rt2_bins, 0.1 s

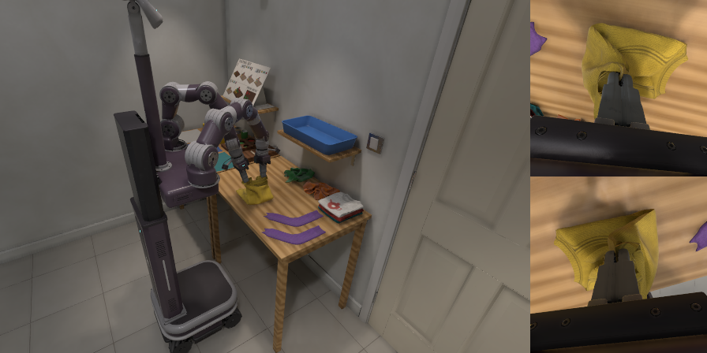R 476 3 133, -2 -12 -99, -8 -99 12, 3. L 365 7 132, 24 -12 -96, 7 99 -11, 4. Base. Camera -306 -1193 951, 48 72 -50, 84 -54 2

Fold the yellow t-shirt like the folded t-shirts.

0 129 135 120 125 127 128 254 128 135 120 125 127 128 255 128 128 128
